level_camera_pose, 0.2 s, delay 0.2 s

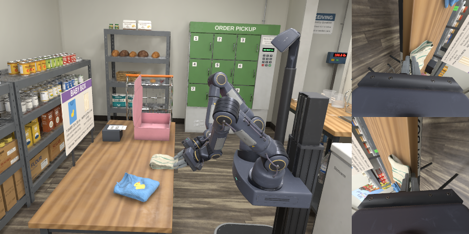R 27 653 1319, -80 55 -24, 57 82 0, 4. L 27 652 1231, -80 55 24, -57 -82 0, 4. Base. Camera 666, 1 30 95, 100 -4 0
R507663580420555476557582500004 L507663558420555524443418500004 B500500500

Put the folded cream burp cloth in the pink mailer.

R505656580424560476562578500001 L505656558424561524438422500003
